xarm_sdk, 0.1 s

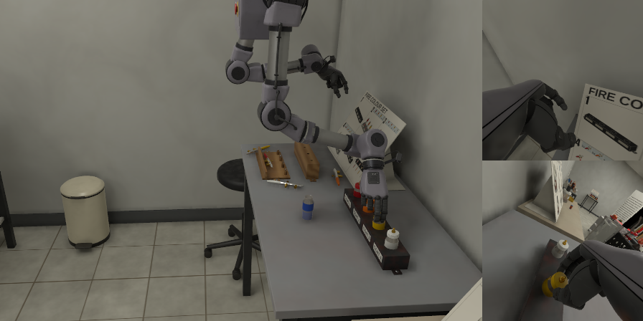R 319 -433 89, 9 -3 -100, -22 -98 1, 23, tips 13 27 124, 22 66 125, 5 64 125, -12 43 55, -28 40 51. L 389 300 253, 36 -30 -88, -64 -77 0, 28, tips 15 -17 125, 23 -76 126, 5 -43 74, -11 -40 66, -27 -38 59. Base. Camera -200 -1620 826, 8 91 -42, 100 -8 1
right.set_servo_cartesian([318.9, -432.7, 89.3, 179.6, -5.1, -12.4])
right.set_gripper_position(202)
right.move_thumb(13.3, 27.2, 124.0)
right.move_index(22.2, 66.1, 125.2)
right.move_middle(5.0, 63.9, 125.2)
right.move_ring(-11.8, 42.8, 55.4)
right.move_little(-27.8, 40.3, 50.6)
left.set_servo_cartesian([389.1, 299.8, 252.9, -179.9, -28.1, -40.1])
left.set_gripper_position(248)
left.move_thumb(15.3, -16.7, 124.6)
left.move_index(23.1, -75.9, 126.0)
left.move_middle(5.0, -43.4, 74.0)
left.move_ring(-11.3, -40.2, 65.9)
left.move_little(-27.1, -37.8, 59.1)
base.move(0.0, 0.0, 0.0)

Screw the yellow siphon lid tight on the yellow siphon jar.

right.set_servo_cartesian([316.8, -426.1, 86.3, 179.0, -4.4, -21.9])
right.set_gripper_position(72)
right.move_thumb(18.9, 59.3, 111.6)
right.move_index(21.1, 49.2, 119.9)
right.move_middle(5.0, 48.3, 118.3)
right.move_ring(-11.6, 42.0, 55.9)
right.move_little(-27.4, 39.5, 51.1)
left.set_servo_cartesian([388.1, 300.5, 252.8, -179.9, -28.1, -40.1])
left.set_gripper_position(246)
left.move_thumb(15.2, -16.8, 124.6)
left.move_index(23.3, -76.3, 126.0)
left.move_middle(5.0, -43.2, 73.4)
left.move_ring(-11.4, -40.6, 65.8)
left.move_little(-27.1, -37.8, 59.2)
base.move(0.0, 0.2, 0.0)
